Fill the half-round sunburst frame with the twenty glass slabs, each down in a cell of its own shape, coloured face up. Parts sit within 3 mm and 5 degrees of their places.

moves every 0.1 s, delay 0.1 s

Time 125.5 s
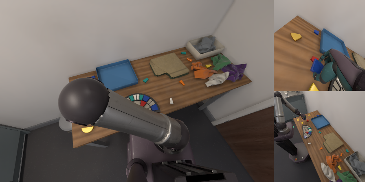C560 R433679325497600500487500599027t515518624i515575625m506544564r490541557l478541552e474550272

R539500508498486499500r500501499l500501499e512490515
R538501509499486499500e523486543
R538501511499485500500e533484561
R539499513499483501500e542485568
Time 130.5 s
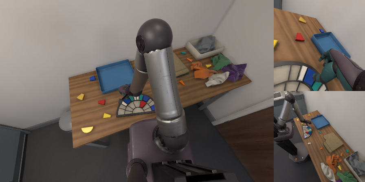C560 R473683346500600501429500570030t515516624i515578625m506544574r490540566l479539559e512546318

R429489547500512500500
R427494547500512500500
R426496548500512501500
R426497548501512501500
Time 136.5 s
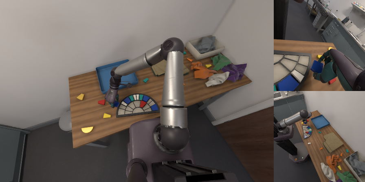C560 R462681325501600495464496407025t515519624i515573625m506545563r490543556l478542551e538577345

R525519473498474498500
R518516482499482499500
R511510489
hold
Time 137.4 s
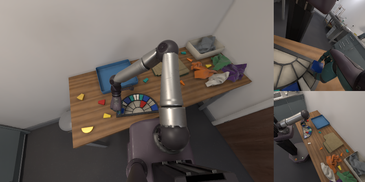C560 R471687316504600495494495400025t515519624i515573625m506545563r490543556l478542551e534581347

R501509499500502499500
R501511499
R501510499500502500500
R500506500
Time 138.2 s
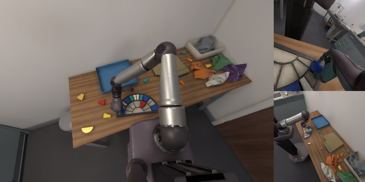C560 R471692317505600495491495401025t515519624i515573625m506545563r490543556l478542551e533584348

Rt502510498i501490498
R502500499t500503500i500496500
R501500499501500501500t500499500i500501500
Rt500497500i500503500
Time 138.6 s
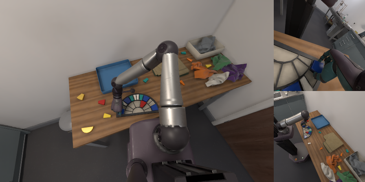C560 R471692317501600499491500400025t515519624i515574625m506545563r490543556l478542551e535582347

R501500499t500495500i500505500
Rt500494500i500506500m500499505r500500503l500498504
Rt500496500i500506500m500498507r500499504l500499503
Ri500506500m500498507r500498507l501498506
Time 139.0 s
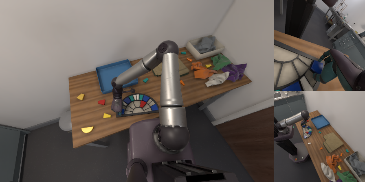C560 R471692317500600500491500400031t515515625i515577625m506545564r490543557l478542551e535582347

Rt501500500m500500506l501500503
Rm500500504r500500503l500500503
Rt500501500i499501500m500500503r500500502l500500502
Rr500500502
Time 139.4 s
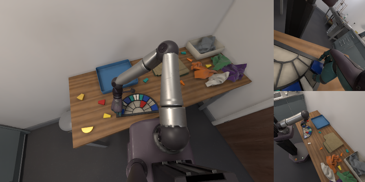C560 R471692317500600500491500400035t515513625i515582625m506544573r490541563l478540557e535582347

hold
Ri500499500l500500501
Rr500499501
R501498499
R500492500i500498500l501499501
R497484501
R485477507500499500500
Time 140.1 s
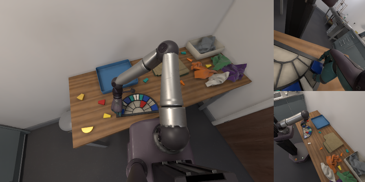C560 R471692317500600500491500400034t515514625i515581625m506543574r490540566l478540559e535582347

R470475514500498500500t500503500i500496500
R452479523500497500500t501504500i501495500
R439485530500496500500t500503500i500497500
R432493533500496500500t500505499i500495499r500500499
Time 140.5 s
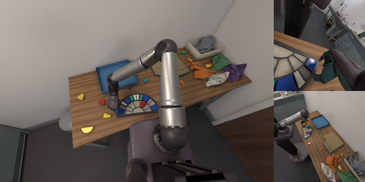C560 R463685321500600500493500400029t515516625i515578625m506543574r490540566l479539560e531580346

R431499534500496500500t499500500i499500500r500501500
R438505530t500499500i500501500
R448509525501497501500
R461512518
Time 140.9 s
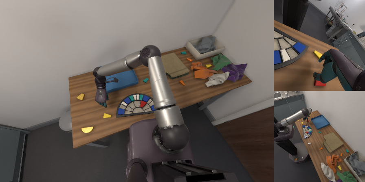C560 R442684331501600499497499400027t515518624i515576625m506543574r490540566l479539560e514588346

R473512513501498501500
R485509507
hold
Rr500499500
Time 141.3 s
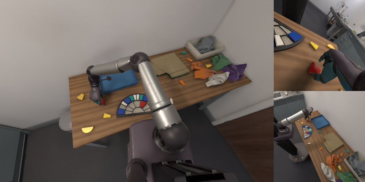C560 R432688336500600500499500400028t515517624i515577625m506543574r490541566l479539560e504596344

hold
hold
R500505499
R500510499
R500514499
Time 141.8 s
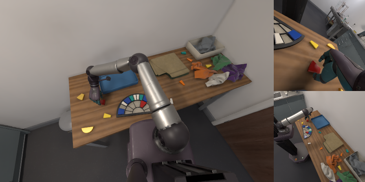C560 R431688337500600500499500400028t515517624i515577625m506543574r490540566l479539560e503597344

R501514499t500501500
R501512499t500506500i500495500r500500499l500500499
R501509499t500505500i500496500r500501500l500501500
Rt500505500i500496500l500500501
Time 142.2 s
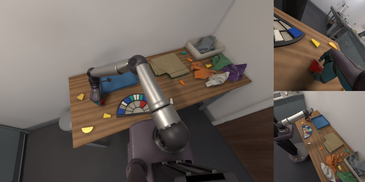C560 R431693337500600500499500400026t515518624i515576625m506543574r490540566l479539559e502600344

Rt500504500i500496500l500500501
Rt500504500i500496500
Rt500499500i500501500
R501499499t500504499i500496499r500500499l500500499
R501496499t501509498i501491498m500500497r500500497l501500497
R501490499t501513497i502488498
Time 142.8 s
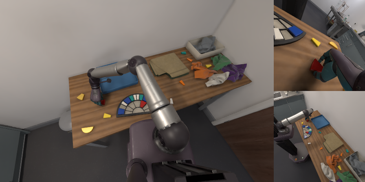C560 R431694337500600500499500400020t515523624i515572625m506543574r490541566l479539560e502600344

R503482499500502500500i502488498m500500497r500500497l501501497
R507475499500511500500t501513497i502488497m500500497r500500497l501500497
R512471498500521500500t501513497i501487497m500500497
R518472497500532500500t501514497i501486497m500500497r500500497l500500498e546467508
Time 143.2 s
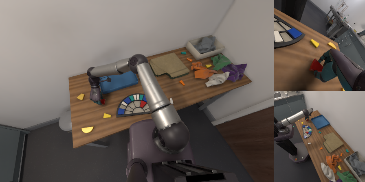C560 R431690337500600500497500400017t515524624i516570625m506543570r490541562l479540556e504597345

R522475496501539500500i501487497m500500497r500500497l500500498e553463506
R524480496501544500500m500500497l500500498
R525484496501547500500m500500497r500501497l500501498
R525489496500548501500
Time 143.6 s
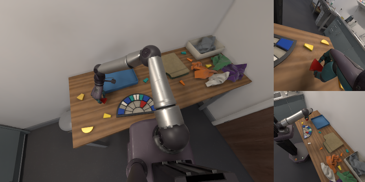C560 R436682336500600501460501408017t515524624i515570625m506543566r491540559l479539553e519586346

R526492496500548501500m500501498l500501499
R526495496500548501500r499501499l500501499
R526497497501548500500
R526498497501548500500
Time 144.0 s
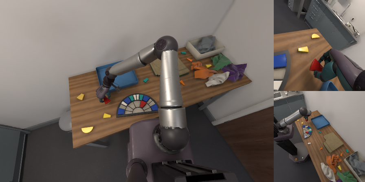C560 R444680335501600501420502441018t515525624i515570625m506544563r490541557l479541552e532573343

R526499497501548500500m500501499r500501499
R526499497501547500500
R526499497501547500500
R526499497501547499500
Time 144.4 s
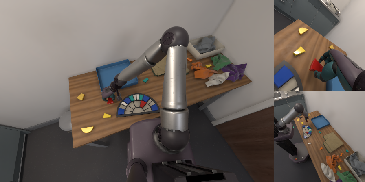C560 R451680334502600501401502488018t515525624i515570625m506545563r490542556l478541551e534560336

R526499497501548499500
R526498497501548499500e465472468
R526498498501548499500e466478470
R527498498501548499500
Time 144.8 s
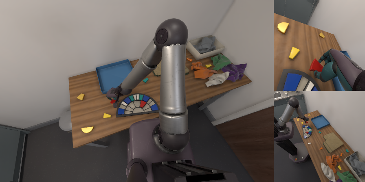C560 R459680333503600499408503539018t515525624i515570625m506545562r490543556l478541551e525549326

R527499497501548498500
R527499496501548498500
R527499496500547498500
R527500496500547499500e476497485
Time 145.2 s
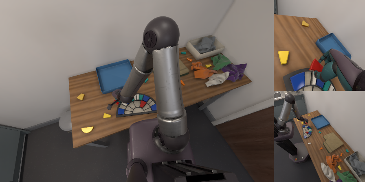C560 R467679333503600498440504580018t515525624i515570625m506545562r490543556l478541551e516544318

R526500496500547499500e480500490
R526501495500548499500
R526503494499548498500
R525505494499548499500
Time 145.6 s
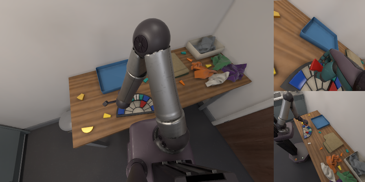C560 R476679332502600497487504599018t515525624i515570625m506545562r490543556l478541551e509544314

R525508494499547499500
R524511494499546499500
R524514494499544499500
R521514495499540500500
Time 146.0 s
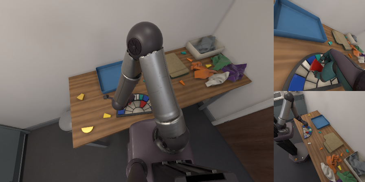C560 R484681331501600495538504592018t515525624i515570625m506545562r490543556l478541551e505546315

R518513496499534500500
R514511496499526500500
R510510497499518500500
R506506498
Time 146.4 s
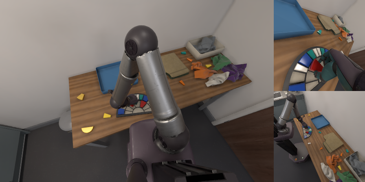C560 R490686329499600494571505571018t515525624i515570625m506545562r490543556l478541551e504551319

R503503499500505500500
R502501499
hold
hold
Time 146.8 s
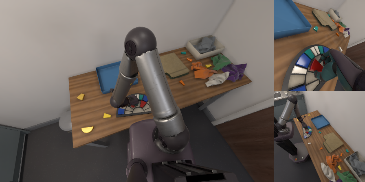C560 R491687329498600494577505564018t515525624i515570625m506545562r490543556l478541551e503553321

hold
R501504498
R502508497501500500500
R501510497
R501509498
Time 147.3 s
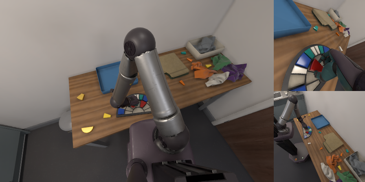C560 R491689329498600494577505564018t515525624i515570625m506545562r490543556l478541551e502554322

R502506501
R502504503501500500500
R502503502504500499500
R501503499506500498500
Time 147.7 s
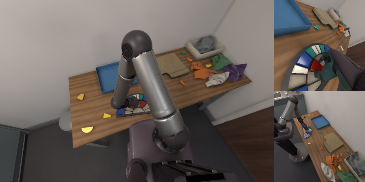C560 R491691329499600495577504564018t515525624i515570625m506545562r490543556l478541551e500556323

R500502498506500498500
R501501498t500510498i501490498
R501500499t500503499i500496499
Rt500499500i500501500
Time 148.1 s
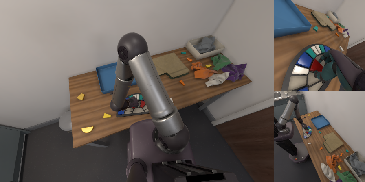C560 R491692329500600500577499564018t515524624i515570625m506545562r490543556l478541551e497558322

Rt500497500i500503500
Rt500495500i500505500
Rt500496500
Rt500496500i500502500m500499503r500499502l500499502
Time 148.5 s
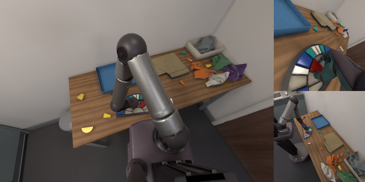C560 R491692329501600501577499564023t515521624i515573625m506545562r490543556l478541551e496558322

Rm500499506r500497503l501497503
Rr500498506l500498505
Ri500501500m500500506r500499504l500499503
Rm500500506r500500503l500500502
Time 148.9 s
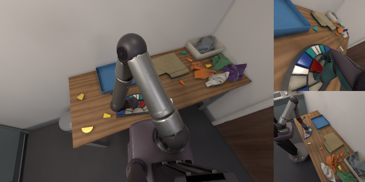C560 R491692329501600501577499564027t515517624i515576625m506544567r490540559l479539554e496558322

Rm500499505r500500502l501500502
Rr500500502
Rr500500502
Rm500500501r500500502l500500502
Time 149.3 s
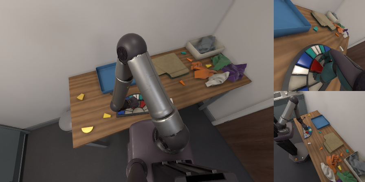C560 R491692329501600501577499564027t515517624i515576625m506543574r490540564l479539558e496558322

R501498499r500500502
R500490499r500500502
R497481500t500494500i500506500
R483472502501497501500t500491500i500508500
R467468505502494502500
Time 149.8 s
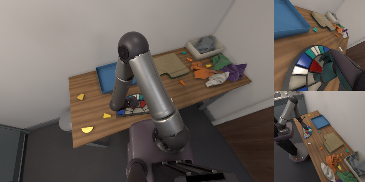C560 R491689329501600501577499564032t515514624i515580625m506543574r490540566l479539559e498556321

R445470509504490503500
R428476512504488505500
R418485514505486505500
R413492515505485506500
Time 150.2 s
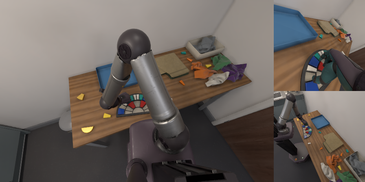C560 R473680333497600504570499571040t514509624i515584625m506543574r490540566l479539559e498551316

R411496516505485506500
R410498516505485507500
R410499516504485507500
R411499516504484507500
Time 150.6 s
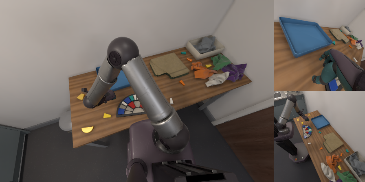C560 R445679338490599508558499582040t514508624i515584625m506543574r490540566l479539559e490557316

R411499516504484507500
R411500516504484508500
R412503516503485508500
R416507516503485508500
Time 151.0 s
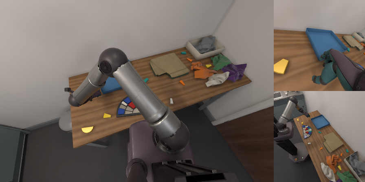C560 R417679343482598509543500590040t514508624i515584625m506543574r490540566l479539559e481566316

R426513514503487507500
R438518512503489506500
R455521508502492505500
R470520506501494503500
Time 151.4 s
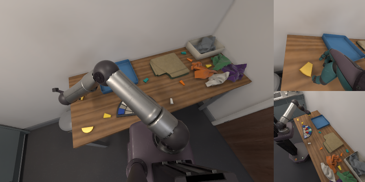C560 R393683348474596508531500595040t515508624i515584625m506543574r490540566l479539559e472579315

R484514503
hold
hold
hold
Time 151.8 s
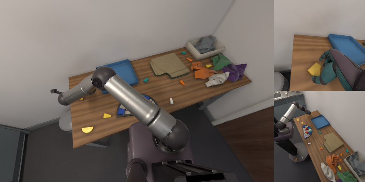C560 R388688349473596508527500596040t514508624i515584625m506543574r490540566l479539559e469587314

R501500499
hold
R501500499
R501504499
R501509499
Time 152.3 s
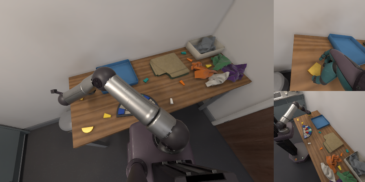C560 R387688349472596508527500596040t514508624i515584625m506543574r490540566l479539559e468587314

R501514499
R501515499t501503500i501498500e494511496
R501512500t500502500i500499500
R501508500t500506500i500494500
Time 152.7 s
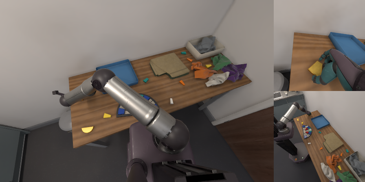C560 R387692349472596508527500596039t515510624i515583625m506543574r490540566l479539559e467590314

Ri500494500
R501502499t500504500
Rt500499500i500499500
Rt500505500i500495500m500500499r500500499
Rt501511499i501489499m500500497r500500497l501501498
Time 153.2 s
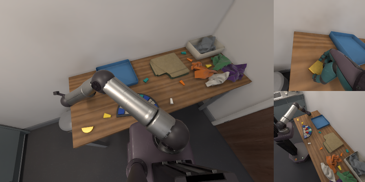C560 R387694349472596508527500596034t515512624i515579625m506543574r490540566l479539559e467591313

Rt501515498i502486498
R501498499m500500497r500500497l501500497
R501496499t501515498i502485498m500500497r500500497l500500498
R502490499i501485498m500500497r500500497l500500498
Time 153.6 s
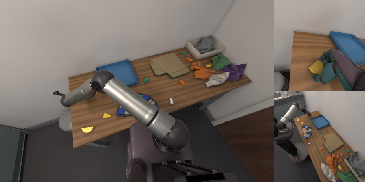C560 R387694349472596508527500596031t515514624i516578625m506543571r490540563l479539557e467591313

R504482499500502501500m500500497r500500497l500500498
R513471498500508501500m500500497r500500497l500501498
R525463496499516500500
R542463492498527500500m500500497r500501498l500501498
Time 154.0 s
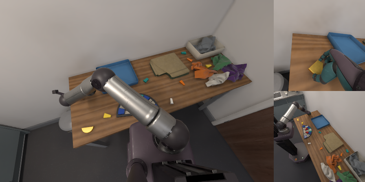C560 R389689349472596509531500595031t515514624i515578625m506543567r490540559l479540554e468588313

R556469490497536500500
R565479488497543500500
R569487488497546500500m500501498r499501499l500501498
R571493488497547501500
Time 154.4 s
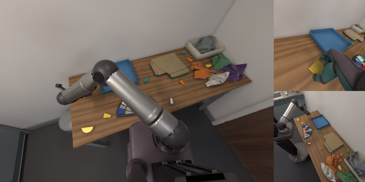C560 R406680347476596516564503577031t515514624i515578625m506543565r490541558l479541552e472578314

R572497488497548501500e516486510
R572498488497548501500m500501499r500501499e519486512
R572499488497548502500e522486514
R572499488497548502500
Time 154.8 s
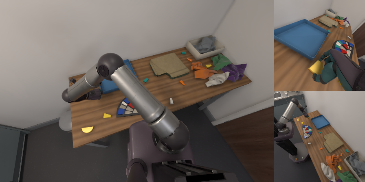C560 R428679343484596523593507536032t515514624i515578625m506545563r490542556l478542551e478573317

R572499488498548502500
R572499488498548502500
R572499488499548503500
R571499489499549503500
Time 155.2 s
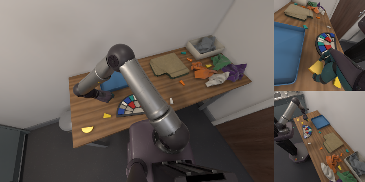C560 R450679340494596527599510486032t515514624i515578625m506545562r490542556l478542551e487567322

R571499489499549503500
R571500489500549503500e547479512
R571501489500548503500e550479510
R570504489501547503500e558486515
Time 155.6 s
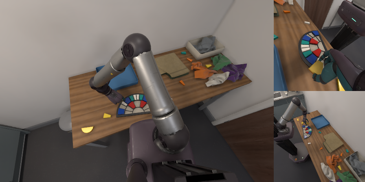C560 R472679337504596527578514439032t515514624i515578625m506545562r490542556l478542551e500561327

R567509490501545503500e566495521
R560514491501540503500e564503522
R551516492501534502500e559509520
R537516493501525502500e544510515
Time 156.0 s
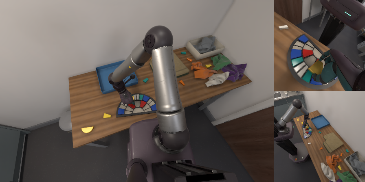C560 R492682334514596524542517411032t515514624i515578625m506545562r490542556l478542551e519558332

R526514495501517501500
R515509497501510501500
hold
hold
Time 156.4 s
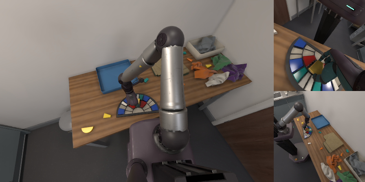C560 R500687333517596522524518405032t515514624i515578625m506545562r490542556l478542551e530561336

hold
hold
R502504499499500500500
R502509498
R502511498499501500500
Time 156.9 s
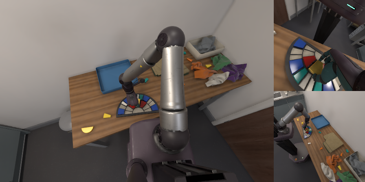C560 R501687332517596522523518404032t515514624i515578625m506545562r490542556l478542551e531561336

R501510499
R502506498
R503503497500500499500
R501502497501500495500
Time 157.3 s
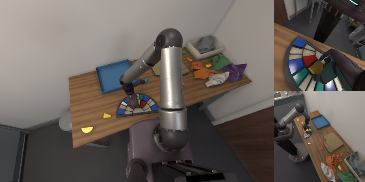C560 R501690332517596521522517404032t515514624i515578625m506545562r490542556l478542551e530564338

R499502497501501490500
R498502499501501491500
Rt501511499i501489499r500501500
R500500500t500504500i500496500
